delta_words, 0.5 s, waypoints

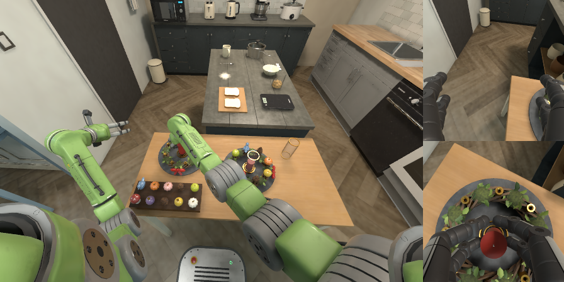R -179 673 544, -19 91 37, 89 0 46, 3, tips 18 -13 144, 18 7 143, -18 24 146, -18 -25 147. L -459 507 491, -11 58 81, 99 0 13, 126, tips 18 74 147, 18 -74 147, -18 -74 147, -18 74 147. Base. Head 3 50. Camera 1596, 0 77 63, 100 0 0

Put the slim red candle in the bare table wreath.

R down 14 tipaway 0 close 1t500500500i500500500m500485496r500515496 L right 0 B500500500
